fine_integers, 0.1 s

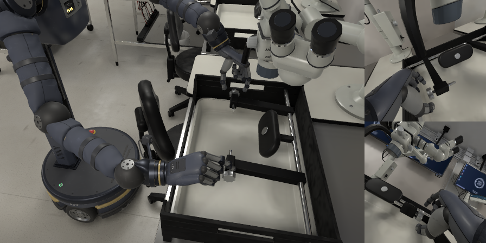R 697 -487 133, 81 20 -56, 57 0 82, 33, tips 15 14 124, 15 80 126, 7 44 67, -10 41 59, -22 41 53. L 714 -128 143, 1 -34 -94, -100 0 -1, 34, tips 15 -14 125, 15 -82 126, 6 -44 67, -10 -40 59, -22 -40 54. Camera 675 -926 698, -13 73 -67, 99 17 0
69692,-48718,13281,15922,17754,10470,3311,1511,1399,12445,1484,8007,12583,672,4412,6728,-1038,4137,5916,-2228,4053,5305,71445,-12846,14277,20388,-20343,3692,3387,1460,-1404,12457,1504,-8163,12574,627,-4418,6723,-986,-4021,5864,-2159,-4038,5396

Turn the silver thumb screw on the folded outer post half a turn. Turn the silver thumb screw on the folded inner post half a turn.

67790,-48977,14552,16110,17898,10367,3785,1522,1035,12483,1493,8323,12573,622,4361,7263,-1041,4069,6429,-2127,3958,5743,70858,-12040,16371,20389,-20354,3686,3951,1466,-974,12447,1510,-8359,12559,627,-4367,7257,-990,-4048,6216,-2123,-3960,5816
